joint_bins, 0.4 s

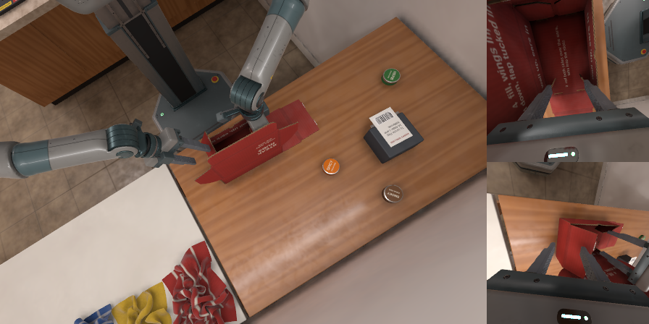R joints 74 38 -100 106 -110 46 -100, 587 -63 119, 17 45 -88, 8 88 47, 64. L joints 77 28 -102 88 78 -71 147, 624 140 81, 0 -1 -100, -99 10 0, 83. Torso joints 835. Base. Camera 950 29 922, -31 2 -95, 53 83 -16

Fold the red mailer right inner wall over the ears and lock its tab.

112 114 128 122 86 129 157 128 128 128 128 128 128 128 128 165 128 128 128 128
